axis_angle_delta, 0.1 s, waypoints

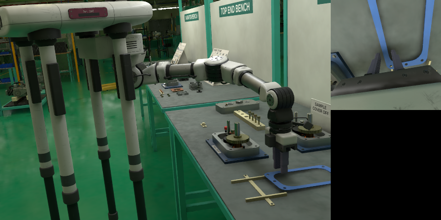R 379 -642 846, 0 0 -100, -37 -93 0, 31. Base. Camera -461 -1304 1309, 53 82 -23, 83 -56 -9

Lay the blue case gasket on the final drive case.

position: 0.0 0.0 -0.8; rotation: -0.76 -0.55 0.33 0.1
base: 0.0 0.0 0.0
